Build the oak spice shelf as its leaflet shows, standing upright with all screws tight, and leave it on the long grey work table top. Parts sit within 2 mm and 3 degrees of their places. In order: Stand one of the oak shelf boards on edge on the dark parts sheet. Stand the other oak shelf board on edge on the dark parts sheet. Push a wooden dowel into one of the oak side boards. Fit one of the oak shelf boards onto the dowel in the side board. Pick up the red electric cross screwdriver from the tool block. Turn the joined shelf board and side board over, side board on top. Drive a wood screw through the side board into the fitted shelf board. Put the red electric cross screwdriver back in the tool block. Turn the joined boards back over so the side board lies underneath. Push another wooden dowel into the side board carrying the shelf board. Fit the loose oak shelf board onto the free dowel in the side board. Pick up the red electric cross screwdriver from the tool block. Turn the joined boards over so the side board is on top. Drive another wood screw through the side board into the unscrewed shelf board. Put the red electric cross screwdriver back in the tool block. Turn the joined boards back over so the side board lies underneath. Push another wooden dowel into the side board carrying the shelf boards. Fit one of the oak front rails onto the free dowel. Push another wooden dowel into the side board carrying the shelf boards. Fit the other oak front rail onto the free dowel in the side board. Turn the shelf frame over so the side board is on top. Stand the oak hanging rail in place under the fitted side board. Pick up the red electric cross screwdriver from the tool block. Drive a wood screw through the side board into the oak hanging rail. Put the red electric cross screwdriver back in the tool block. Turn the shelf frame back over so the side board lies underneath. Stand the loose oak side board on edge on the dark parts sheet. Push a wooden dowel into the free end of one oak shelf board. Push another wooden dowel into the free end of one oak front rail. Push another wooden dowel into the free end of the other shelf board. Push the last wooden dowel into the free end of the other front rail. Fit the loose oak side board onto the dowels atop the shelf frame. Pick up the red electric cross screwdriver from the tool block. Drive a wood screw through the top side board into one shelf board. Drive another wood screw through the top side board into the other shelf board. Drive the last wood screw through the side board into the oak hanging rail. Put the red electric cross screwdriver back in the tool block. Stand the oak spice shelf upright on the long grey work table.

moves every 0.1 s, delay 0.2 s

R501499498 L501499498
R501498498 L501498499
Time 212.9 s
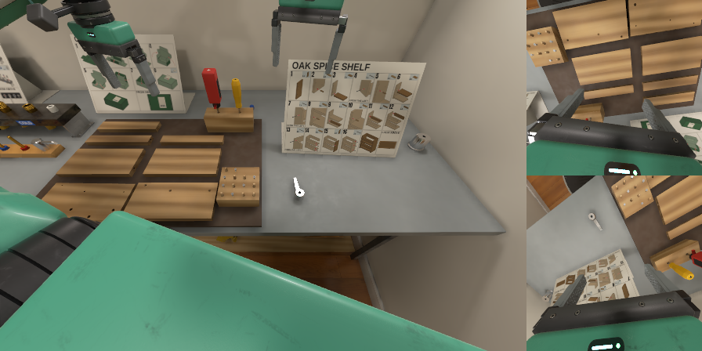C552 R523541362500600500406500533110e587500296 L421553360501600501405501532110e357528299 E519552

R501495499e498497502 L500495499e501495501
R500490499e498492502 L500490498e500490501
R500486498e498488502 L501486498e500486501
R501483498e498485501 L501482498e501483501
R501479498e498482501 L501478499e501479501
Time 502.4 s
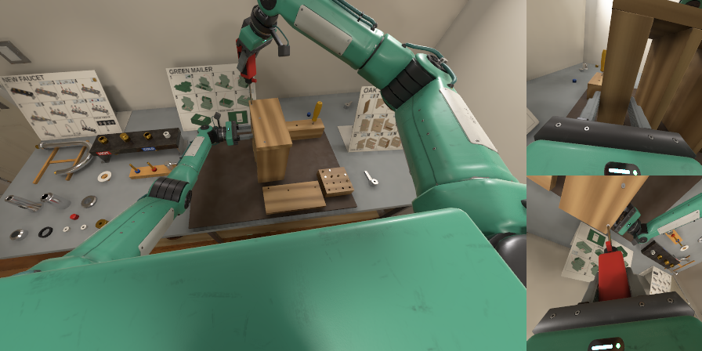C558 R485575405459586529441500419042e584556345 L490644403599500515515500401050e433617305 E491558

hold
hold
hold
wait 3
R500518500 L498500500500499500526
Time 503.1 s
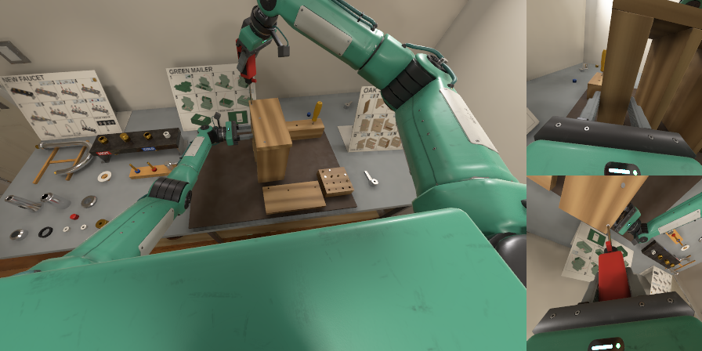C558 R485575405459586530441500419042e585556345 L490644403599500515515500401050e433617305 E491558

R500513500
R500506499
R500497498
R501485497
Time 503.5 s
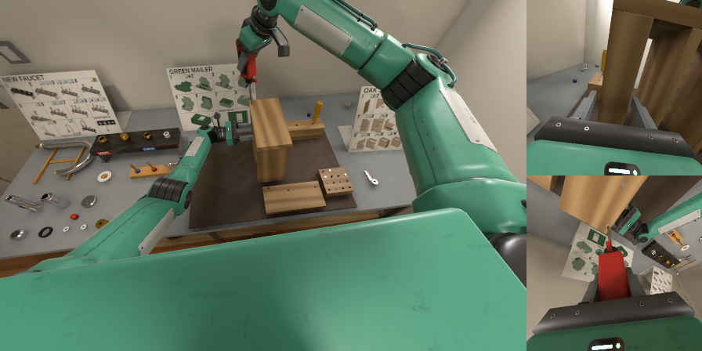C558 R485575405459586530441500419042e585556345 L490644403599500516516500401075e432617305 E491558

R504473497 L500498496
R516472499e504484499 L496497494
R530481503500502500500 L489497494
R547490509500508500500 L481498495
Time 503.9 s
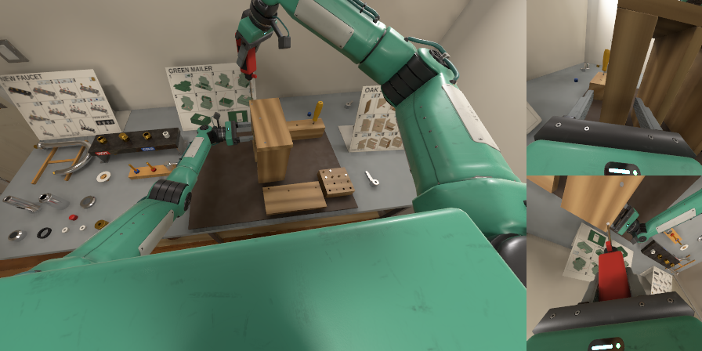C558 R486570404460587528440499420042e584553344 L490644402599500516516500401076e432618302 E491558

R556496513499513499500 L477499496
R556503514499517499500 L479498494
R551509513499518499500e527501489 L486493491
R542519511500518499500 L494481482e486515482
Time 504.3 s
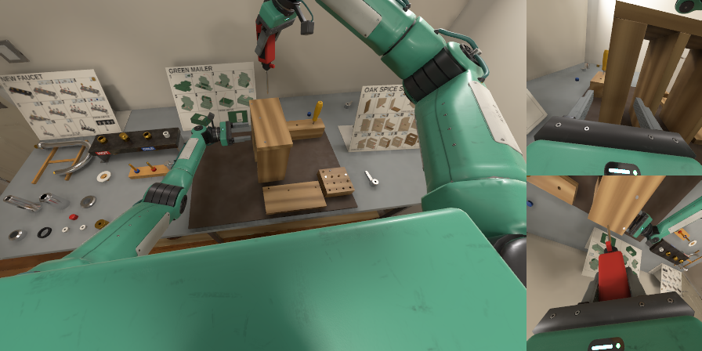C558 R504565408464588531432498426042e595550341 L483643401599500516516500401076e428620301 E491558

R533528510500517499500 L501468474e483522472
R526539510500517499500 L504461466500500499500
R524547512501518500500 L504457464500500498474
R523551513502519500500 L505458461500500497500
